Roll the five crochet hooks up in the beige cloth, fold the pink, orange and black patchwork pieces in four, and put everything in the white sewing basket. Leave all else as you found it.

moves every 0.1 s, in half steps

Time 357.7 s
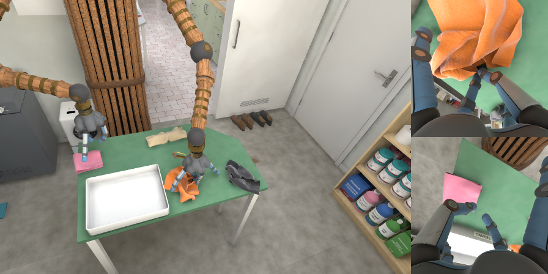C544 R383722458500600500600500499024t500478679i646500658m500522679r356500660e282622465 L513746420507599488454514588000t500509682i627500671m500494682r373500673e509623519

Li491500505
Li492500504
Li494500503r498500498
Li495500502
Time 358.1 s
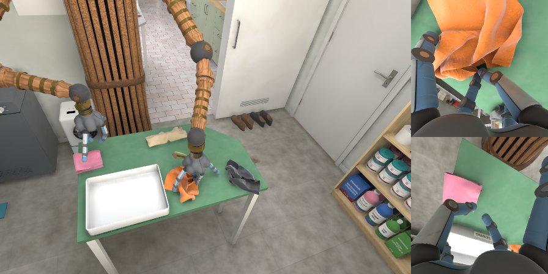C544 R383722458500600500600500499024t500478679i646500658m500522679r356500660e282622465 L513746420507599488454514588000t500509682i619500676m500494682r373500673e509623519

L499496504
L499492504
L499484502
L496478501
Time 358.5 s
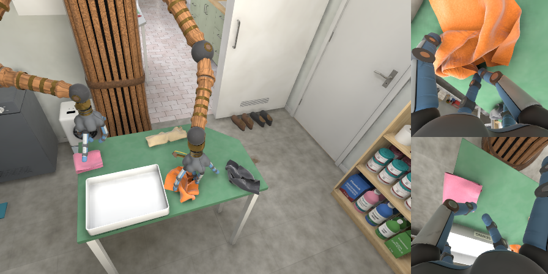C544 R383722458500600500600500499024t500478679i646500658m500522679r356500660e282622465 L513744420507599488454514588000t500509682i615500677m499494682r377500675e510623520

L495476503
L497476505
L497476503
L496476501
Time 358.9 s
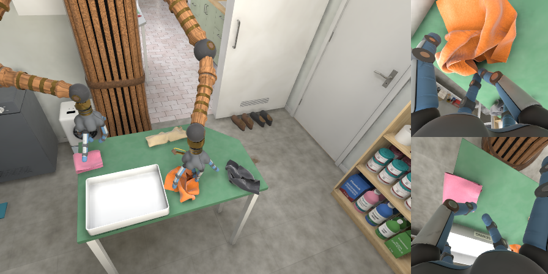C544 R383722458500600500600500499024t500478679i646500658m500522679r356500660e282622465 L512740420507599488454514588000t500509682i615500677m499494682r377500675e513622522

L497472503
L495466505e515486500
L493458506502502501500e517482502
L492452508e519482501
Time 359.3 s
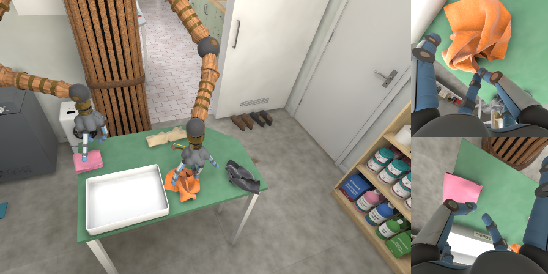C544 R383722458500600500600500499024t500478679i646500658m500522679r356500660e282622465 L511732421506599488455513588000t500509682i615500677m499494682r377500675e517619524

L490448509502502501500
L490446509502502501500
L490446509502502501500
L490446509502504501500
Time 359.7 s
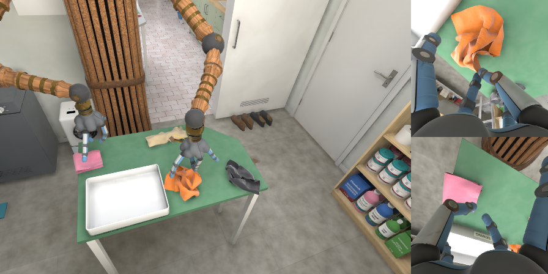C544 R383722458500600500600500499024t500478679i646500658m500522679r356500660e282622465 L509722422506599489456512589000t500509682i615500677m499494682r377500675e522616527

L492444508504504501500e517476495
L490444509e517474493
L490446509502502501500e515476496
L490446509503502503500
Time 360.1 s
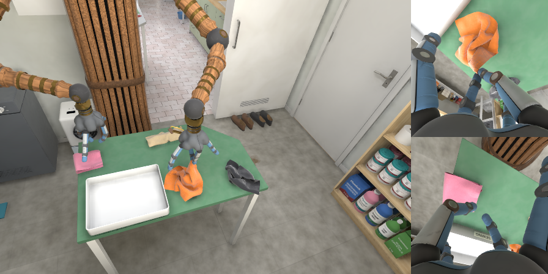C544 R383722458500600500600500499024t500478679i646500658m500522679r356500660e282622465 L507708424505599491458510590000t500509682i615500677m499494682r377500675e527611529

L490446509505502503500
L490446509
L488446509502504501500
L487446512502504501500e513476494
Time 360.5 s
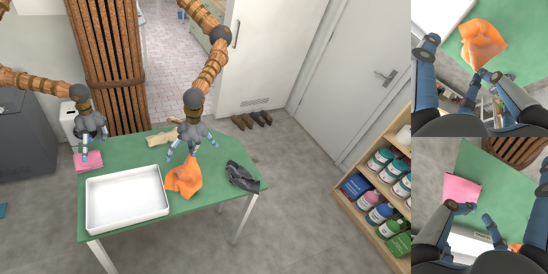C544 R383722458500600500600500499024t500478679i646500658m500522679r356500660e282622465 L505698426504600493459508591000t500509682i615500677m499494682r377500675e530607530

L484446517502502501500e515474496
L479446522504502501500
L474448526
L474448526502502501500
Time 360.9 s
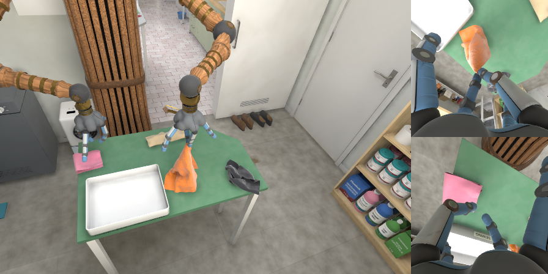C544 R383722458500600500600500499024t500478679i646500658m500522679r356500660e282622465 L500685430503600494461506592000t500509682i615500677m499494682r377500675e534602531

L472448528503504503500
L473448530505504503500
L470450529e510480497
L472450528502502501500e510478497
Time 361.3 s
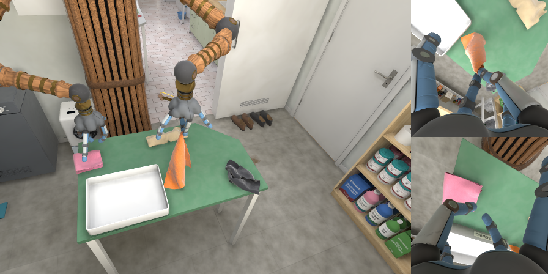C544 R383722458500600500600500499024t500478679i646500658m500522679r356500660e282622465 L494674436502600496463504593000t500509682i615500677m499494682r377500675e537599534

L472448528504504501500e510480497
L472448528e507484496
L470448529503502503500e507482496
L472448528505502503500e505482495
